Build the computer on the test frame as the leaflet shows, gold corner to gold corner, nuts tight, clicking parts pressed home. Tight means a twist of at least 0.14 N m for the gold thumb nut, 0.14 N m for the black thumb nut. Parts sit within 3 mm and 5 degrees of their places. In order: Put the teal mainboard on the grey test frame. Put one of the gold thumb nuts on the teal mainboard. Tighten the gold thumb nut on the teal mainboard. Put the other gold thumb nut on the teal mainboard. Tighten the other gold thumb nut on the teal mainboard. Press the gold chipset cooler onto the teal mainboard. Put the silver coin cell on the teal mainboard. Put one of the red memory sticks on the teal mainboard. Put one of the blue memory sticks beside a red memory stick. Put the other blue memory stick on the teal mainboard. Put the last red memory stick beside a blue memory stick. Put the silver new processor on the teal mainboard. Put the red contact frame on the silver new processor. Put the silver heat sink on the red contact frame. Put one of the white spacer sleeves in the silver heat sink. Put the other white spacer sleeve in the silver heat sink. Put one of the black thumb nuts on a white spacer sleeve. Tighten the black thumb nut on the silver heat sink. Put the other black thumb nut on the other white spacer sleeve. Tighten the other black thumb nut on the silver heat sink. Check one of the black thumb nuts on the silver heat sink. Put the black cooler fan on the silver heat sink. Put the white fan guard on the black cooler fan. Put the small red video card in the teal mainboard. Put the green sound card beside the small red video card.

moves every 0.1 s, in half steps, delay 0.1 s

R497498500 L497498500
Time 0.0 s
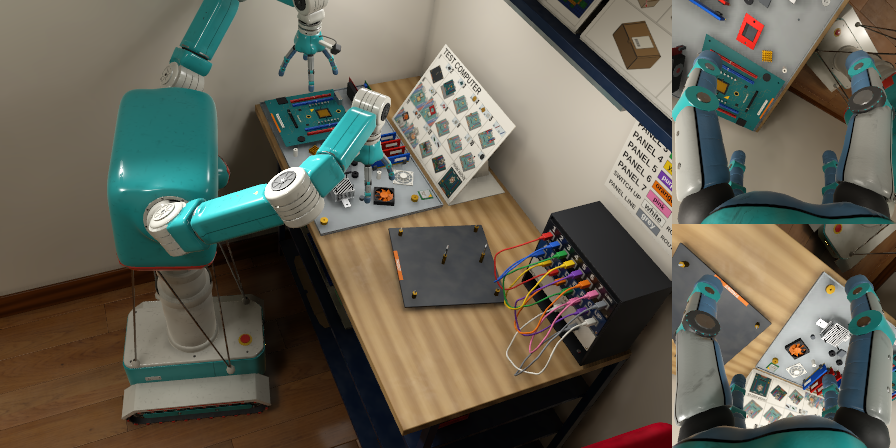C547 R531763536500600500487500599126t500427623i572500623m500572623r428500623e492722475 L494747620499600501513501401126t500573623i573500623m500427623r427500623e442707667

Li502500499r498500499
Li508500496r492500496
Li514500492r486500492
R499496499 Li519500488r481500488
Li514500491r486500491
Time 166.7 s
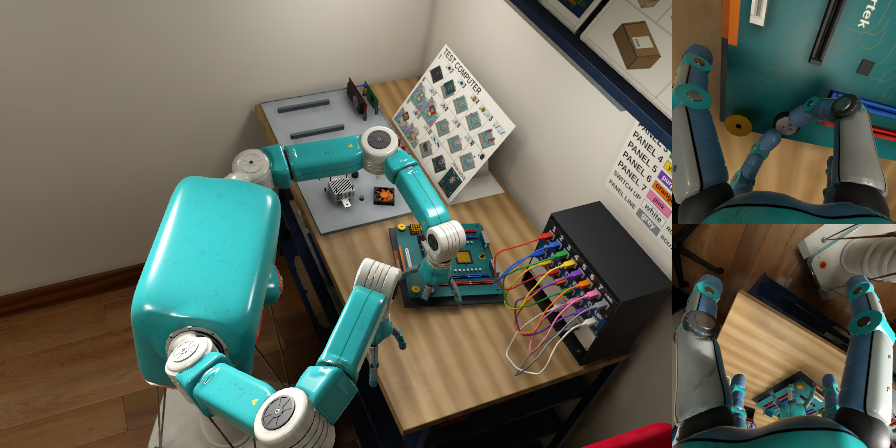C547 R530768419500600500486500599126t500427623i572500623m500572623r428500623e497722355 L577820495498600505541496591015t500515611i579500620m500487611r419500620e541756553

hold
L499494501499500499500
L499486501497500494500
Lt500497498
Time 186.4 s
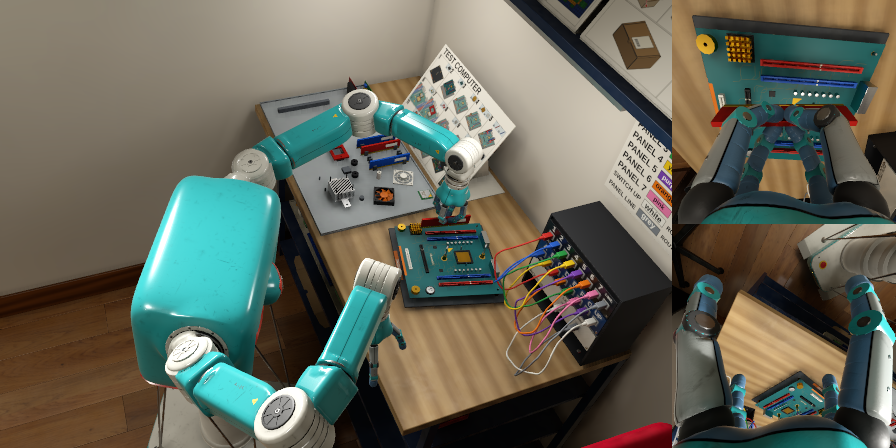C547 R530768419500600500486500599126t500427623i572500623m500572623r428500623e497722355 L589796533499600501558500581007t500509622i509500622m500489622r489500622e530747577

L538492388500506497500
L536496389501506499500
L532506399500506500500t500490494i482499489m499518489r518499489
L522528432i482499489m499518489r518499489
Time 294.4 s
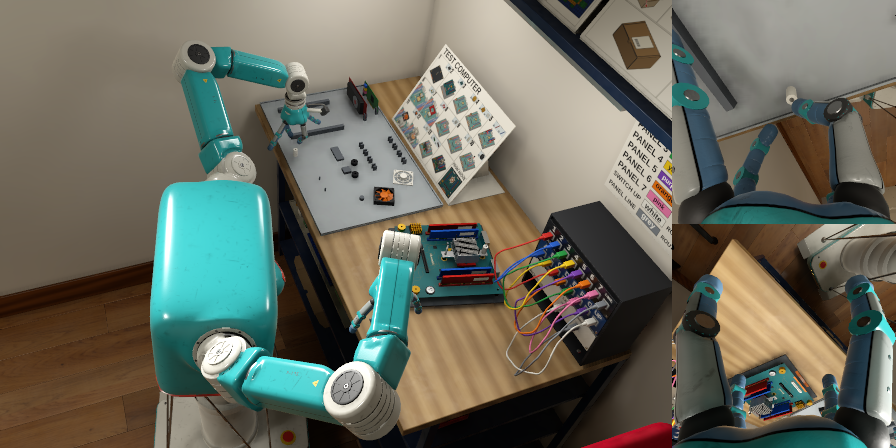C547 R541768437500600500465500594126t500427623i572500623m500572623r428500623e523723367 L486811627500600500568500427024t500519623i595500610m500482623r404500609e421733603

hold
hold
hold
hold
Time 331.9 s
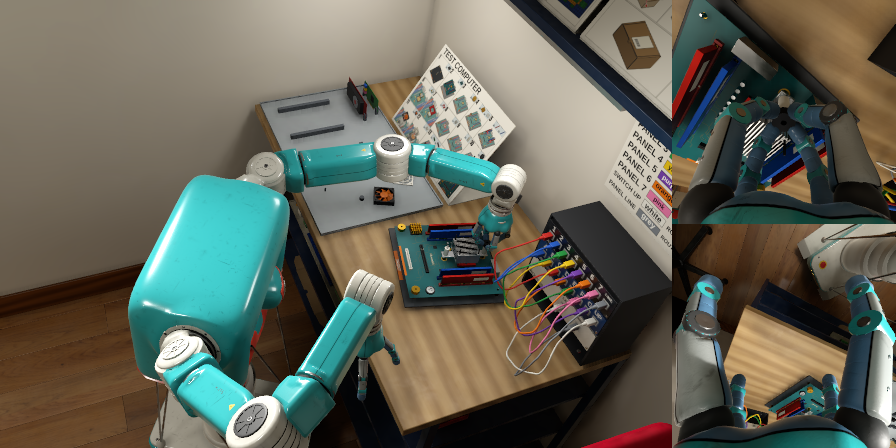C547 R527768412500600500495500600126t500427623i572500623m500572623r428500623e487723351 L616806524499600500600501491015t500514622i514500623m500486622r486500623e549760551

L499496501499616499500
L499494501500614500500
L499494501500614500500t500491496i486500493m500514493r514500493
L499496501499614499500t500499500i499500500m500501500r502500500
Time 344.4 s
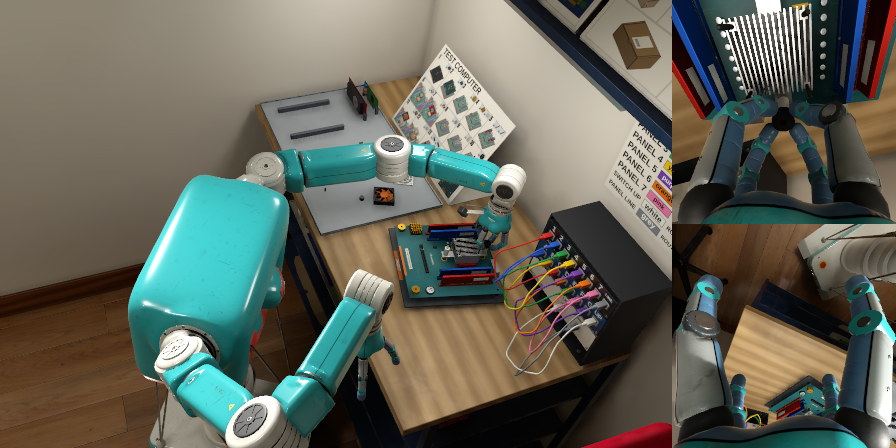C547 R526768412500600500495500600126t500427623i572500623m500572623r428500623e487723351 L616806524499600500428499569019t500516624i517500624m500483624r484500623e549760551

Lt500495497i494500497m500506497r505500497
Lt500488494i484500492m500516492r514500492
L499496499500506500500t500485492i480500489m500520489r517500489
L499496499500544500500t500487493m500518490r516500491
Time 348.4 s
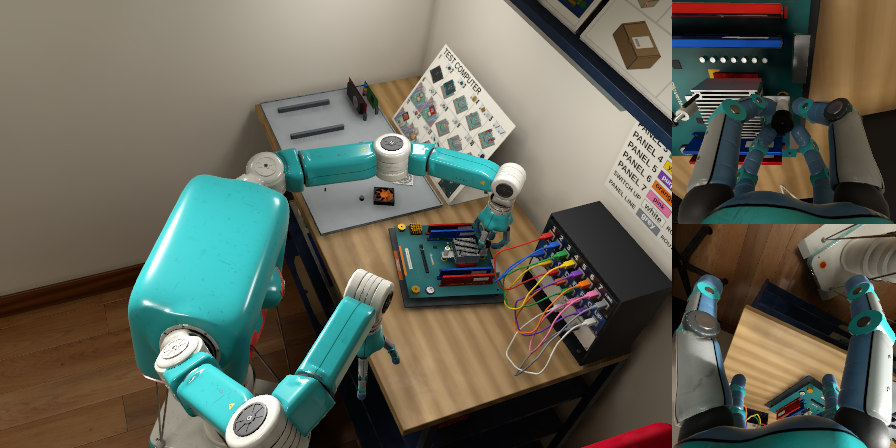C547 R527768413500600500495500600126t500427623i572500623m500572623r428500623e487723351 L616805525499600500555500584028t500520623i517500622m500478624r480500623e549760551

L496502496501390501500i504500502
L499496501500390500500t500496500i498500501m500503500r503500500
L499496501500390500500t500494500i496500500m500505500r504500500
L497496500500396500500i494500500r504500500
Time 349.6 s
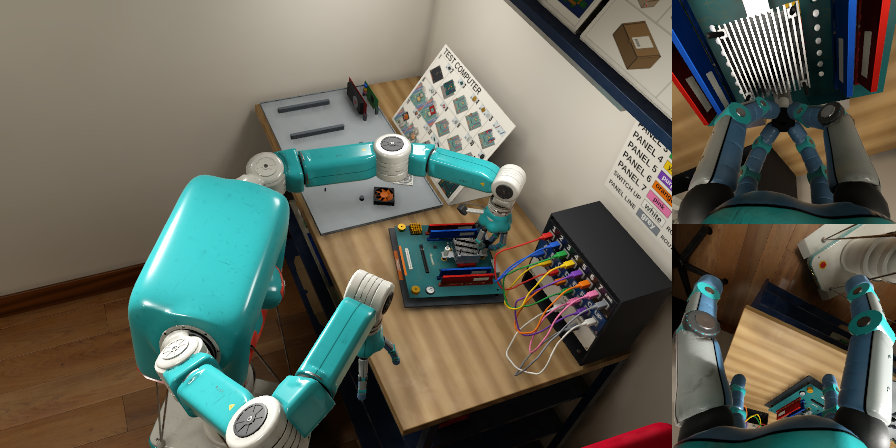C547 R527768412500600500495500600126t500427623i572500623m500572623r428500623e487723351 L616806524499600500443499582015t500514623i514500623m500485623r486500622e549760551

L499494499499606499500
L499496499499610499500
L497496500499612499500t500481488i473500482m500526483r525500483
L497496500500612500500t500478486i470500479m500529479r528500480
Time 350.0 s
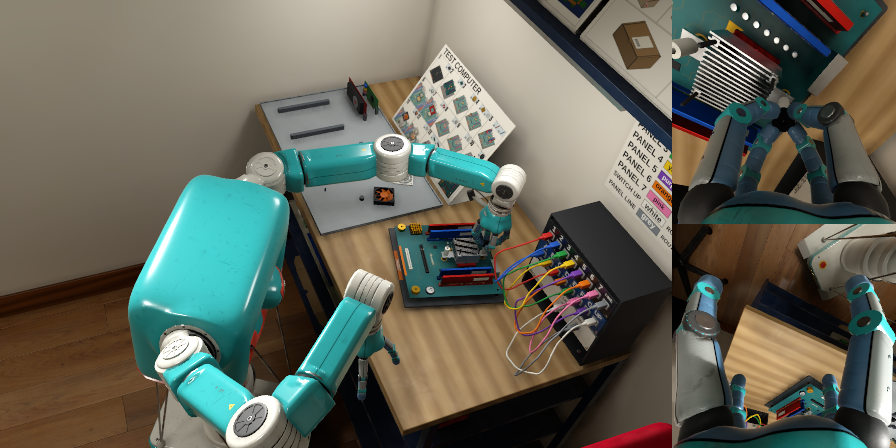C547 R526768412500600500495500600126t500427623i572500623m500572623r428500623e487723351 L616806524499600500519500598015t500514623i514500623m500485623r486500622e549760551

L499496499500612500500t500476484i468500475m500534474r532500475
L497496494500612500500i468500475m500536471r534500473
L497496497499612499500m500535472
L497496497499614499500t500477484m500534473r533500474
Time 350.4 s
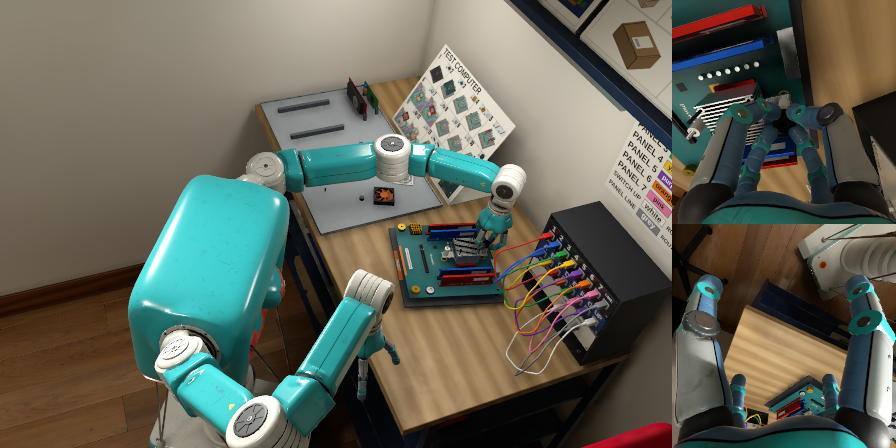C547 R527768412500600500495500600126t500427623i572500623m500572623r428500623e487723351 L616806525499600501585500552014t500511622i512500622m500484623r484500622e549760551

L494496492499614501500t500480486i473500478
L491494489499610501500t500483488i475499480m500537472r536499473
L489496494500574500500t500481486i470500476r534500475
L489496497500530500500
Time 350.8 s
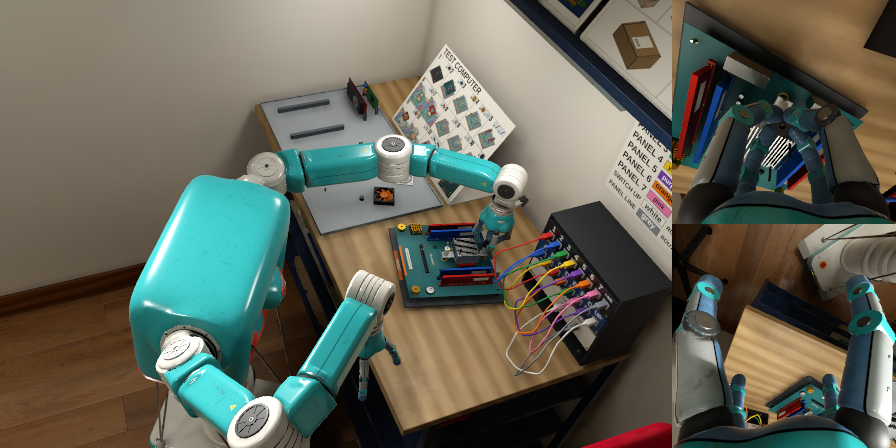C547 R527768412500600500495500600126t500427623i572500623m500572623r428500623e487723351 L617806525500600500597500477013t500508621i510500621m500482623r484500622e549760551

hold
hold
L487496496501546501500
L487496496501584501500
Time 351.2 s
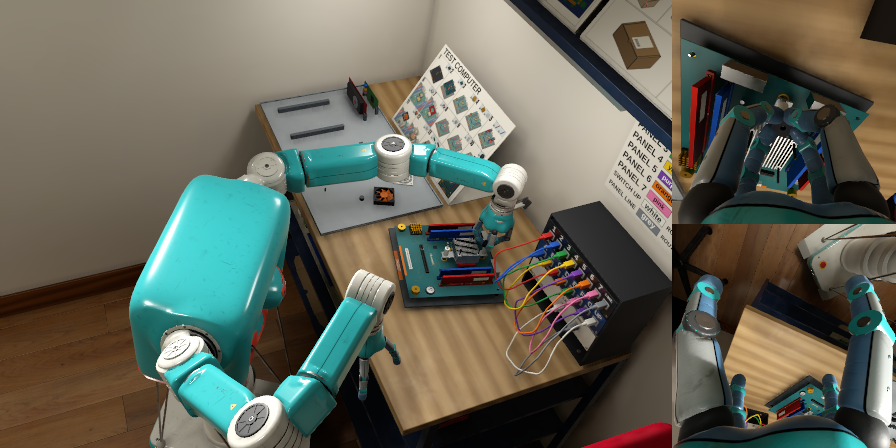C547 R527768412500600500495500600126t500427623i572500623m500572623r428500623e487723351 L617806525501600500594499467012t500508620i508500620m500482623r484500623e549760551

L486496497500562503500i473500477r535500473
L483496500500524503500
hold
hold
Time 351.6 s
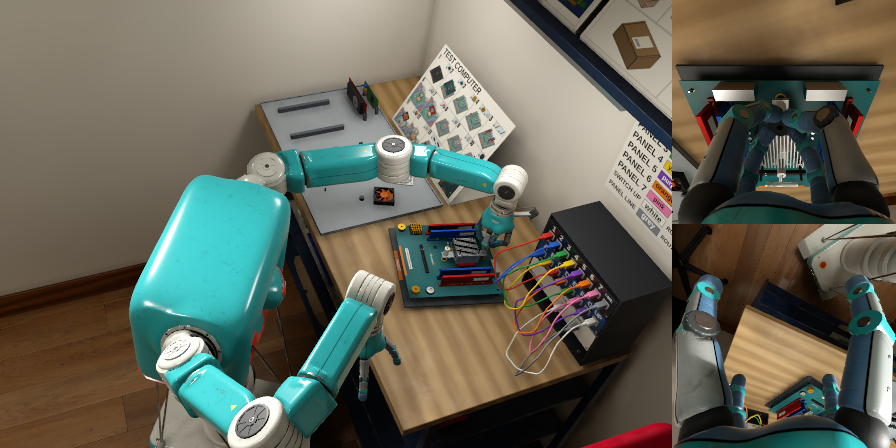C547 R527769412500600500495500600126t500427623i572500623m500572623r428500623e487723351 L617806523501600500577499436014t500506620i510500621m500479624r487500622e549760550

Lt500487490i476500482m500532480r525500482
L486498509501502501500t500495497i491500495m500512495r510500495
Lt500501500i501500500m500499500r499500500
L486498509t500502500i502500500m500499500r498500500
Lt500503500i502500500m500497500r497500500
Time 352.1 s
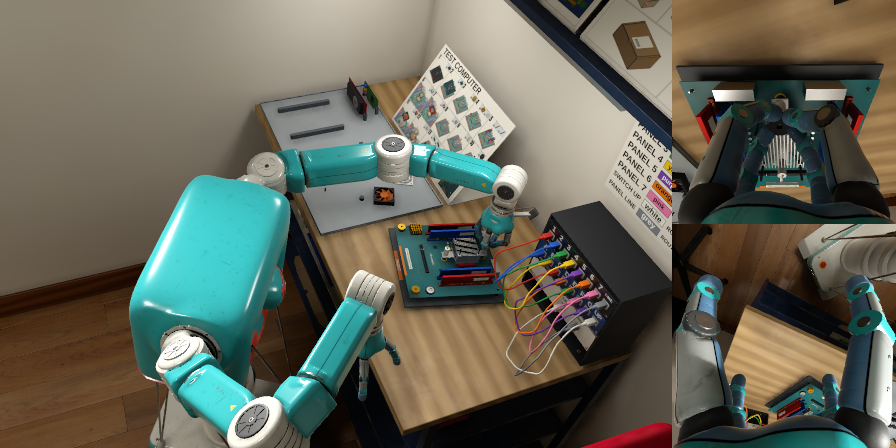C547 R527768412500600500495500600126t500427623i572500623m500572623r428500623e487723351 L617806523501600500577499436016t500508620i513500622m500478624r485500623e549760551

Lt500501499i501500499m500495500r498500499
Lm500493501
Li500500499m500491501r498500500
Lt500498498m500490501r497500500
Lm500489502
Lm500488503r496500501
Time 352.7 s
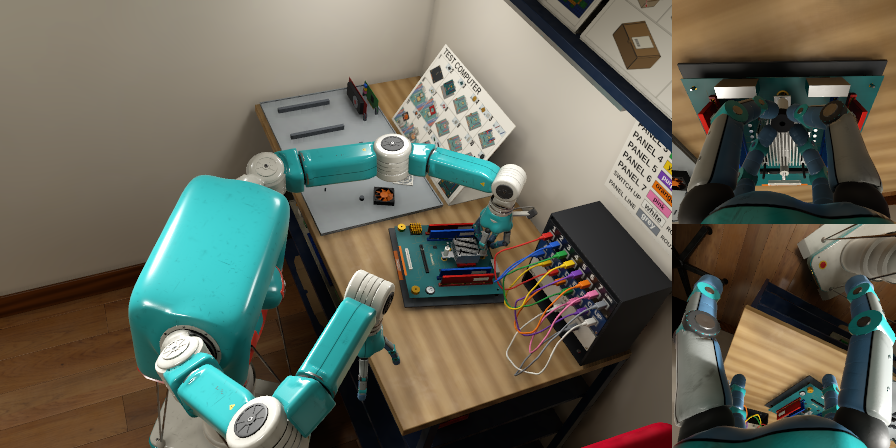C547 R527768412500600500495500600126t500427623i572500623m500572623r428500623e487723351 L616805524500600500576500435019t500513620i516500622m500481622r483500621e549760551

Lm500487503
Lm500486503
Lm500485503
L493498504t500504500i504500500m500482502r493500501
L492480503t500508502i506500501m500482502r491500502
L492460503t500510503r491500502
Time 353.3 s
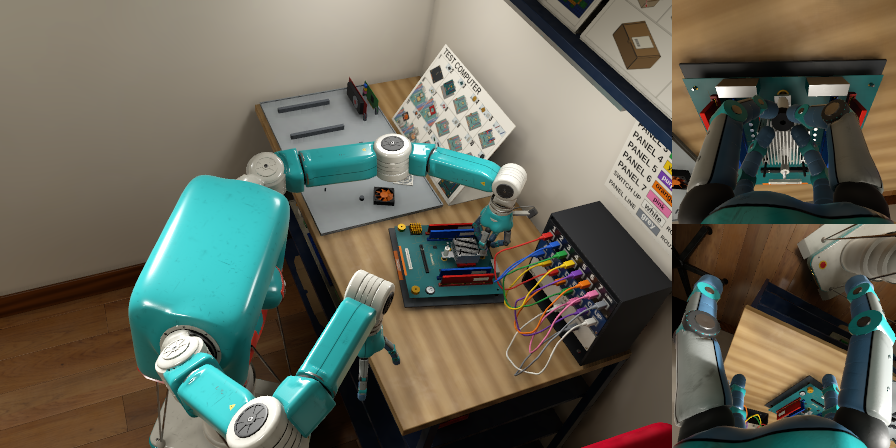C547 R527768412500600500495500600126t500427623i572500623m500572623r428500623e487723351 L616804524500600500576500435026t500514620i517500621m500475623r479500622e549759551

L494442503i504500501m500488501r498500501
L493434507m500499500r502500500
L475448528500494500500t500501501i502500501m500511499
L451470555500488500500m500514499
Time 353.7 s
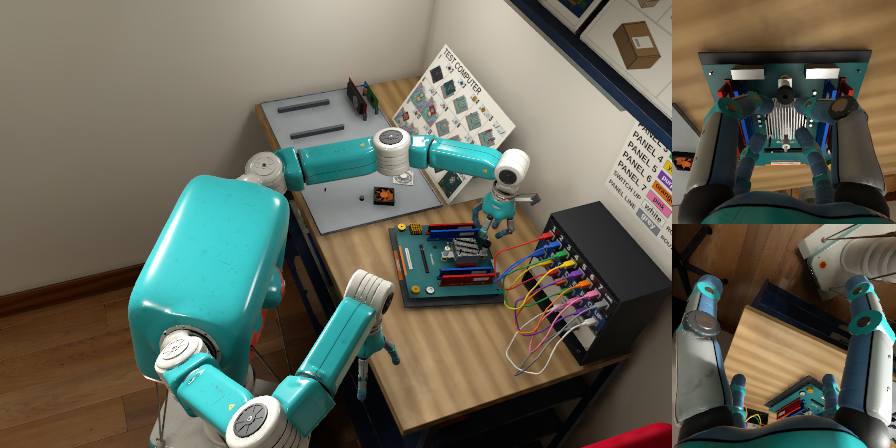C547 R527768412500600500495500600126t500427623i572500623m500572623r428500623e487723351 L614793525500600500577500436045t500522622i522500623m500464625r475500624e549754550

L434496575500484500500m500511499
L427512582499482501500m500506499
L424520582499482501500
L423520584500482500500
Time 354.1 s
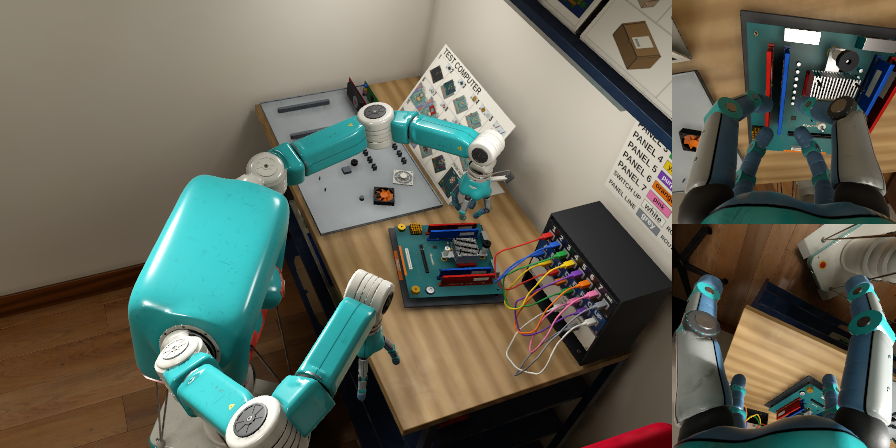C547 R527768412500600500495500600126t500427623i572500623m500572623r428500623e487723351 L600793542500600500584500446033t500523623i523500623m500476624r477500623e540754574

L423520584500484500500
L423520584499484501500
L426522584499484501500
L426520584500482500500
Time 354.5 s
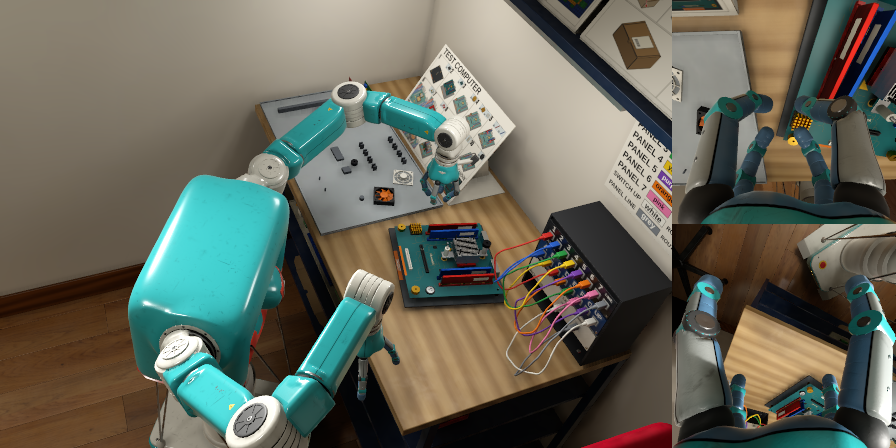C547 R527768412500600500495500600126t500427623i572500623m500572623r428500623e488723351 L583799560500600500590500457033t500523623i523500623m500476623r477500623e524754595

L424520582501482501500
L424520585501484501500
L424520585500484500500
L424520585500484500500
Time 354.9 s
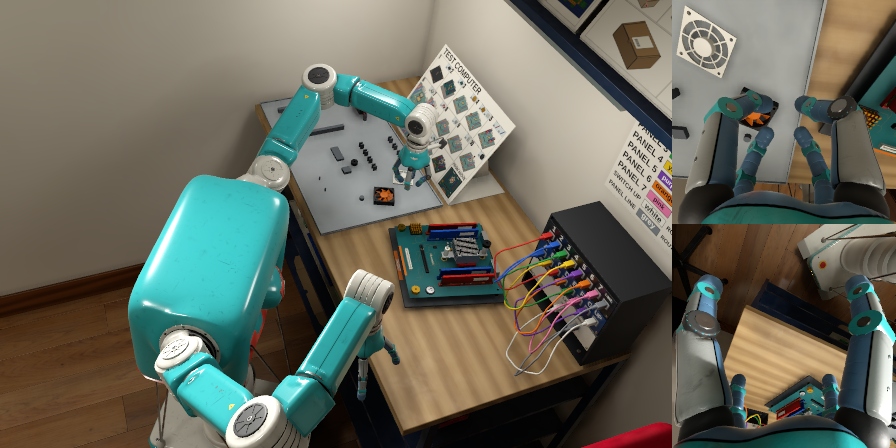C547 R527768412500600500495500600126t500427623i572500623m500572623r428500623e488723351 L566804579500600501595500469033t500523623i523500623m500476623r477500623e503749607

L424520585500484500500
L426522584500482500500
L426522584500482500500
L424520585500484500500
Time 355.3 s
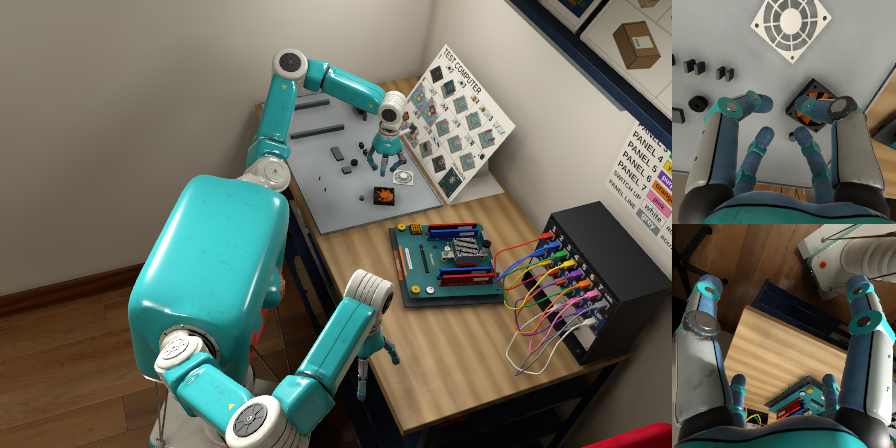C547 R526768412500600500495500600126t500427623i572500623m500572623r428500623e488723351 L549809597500600500598500482033t500523623i523500623m500476623r477500623e482741610

L426518581500484500500e436476490
L431520575501484501500
L451524555501490501500
L470526533500494500500
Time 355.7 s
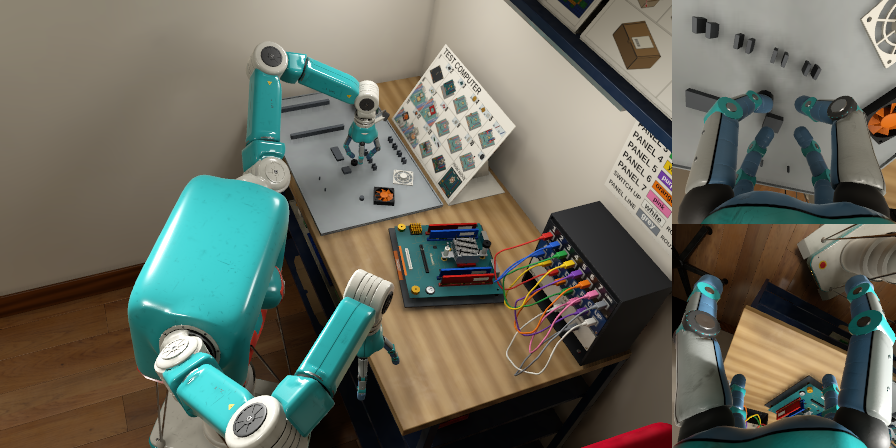C547 R526768412500600500495500600126t500427623i572500623m500572623r428500623e488723351 L534814614500600500600500494033t500523623i523500623m500476623r477500623e468735608

L487518516
hold
hold
hold
hold
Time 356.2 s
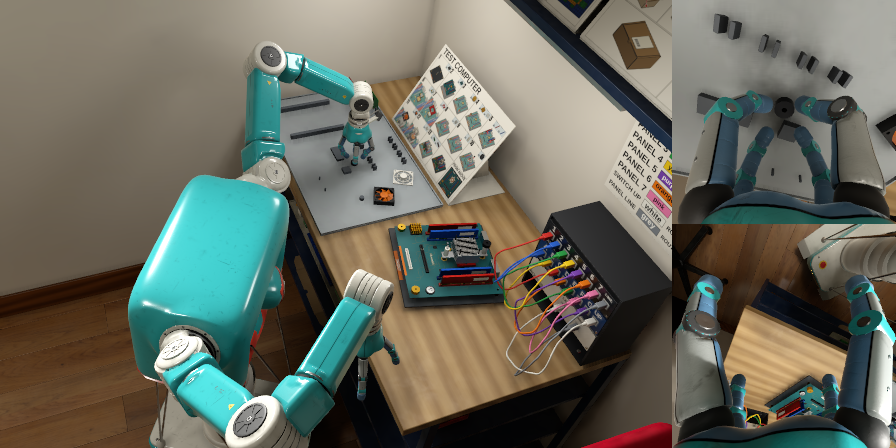C547 R526768412500600500495500600126t500427623i572500623m500572623r428500623e487723351 L532818617500600500600500496033t500523623i523500623m500476623r477500623e466734608

L499498499
L500498497
hold
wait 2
L499512501
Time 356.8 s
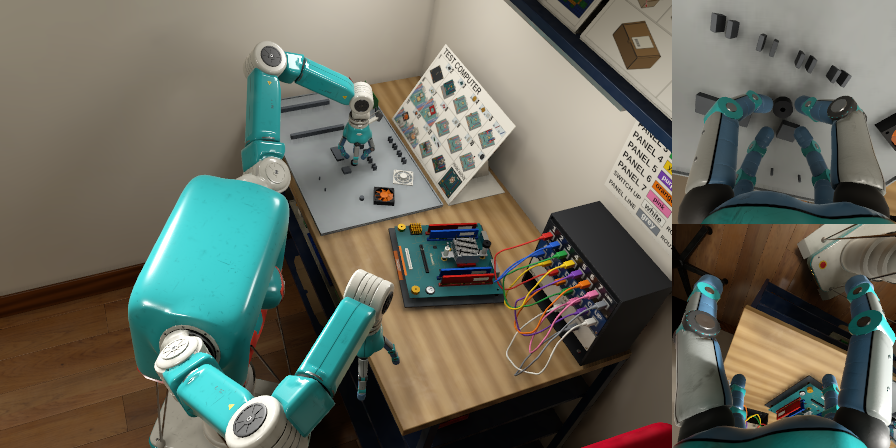C547 R526768412500600500495500600126t500427623i572500623m500572623r428500623e487723351 L532818616500600500600500496033t500523623i523500623m500476623r477500623e467734608

L499524501
L499524501
L497516500
L497508500
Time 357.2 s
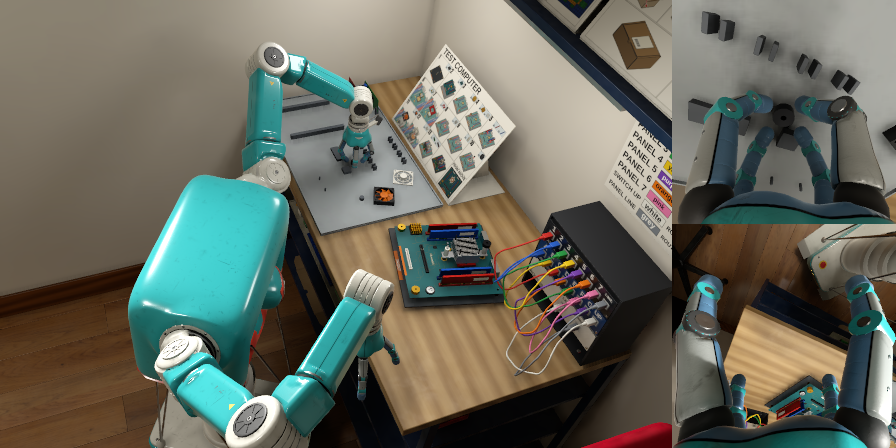C547 R526768412500600500495500600126t500427623i572500623m500572623r428500623e487723351 L532822617500600500600500496033t500523623i523500623m500476623r477500623e468735608

hold
L500498500
Lt500496500i496500500m500505500r505500500
Lt500495500i495500500r506500500
